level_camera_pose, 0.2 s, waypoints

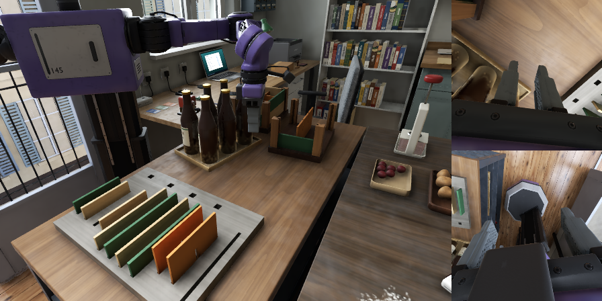R -671 33 544, 0 100 0, -97 0 22, 94. L 68 299 683, 1 100 0, -21 0 -98, 26. Base. Camera 446, -2 48 88, 100 4 0
R332508386500600500403500522094 L517575421501600500479500402026 B500500500

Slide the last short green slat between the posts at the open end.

L504577412501600500455500411026
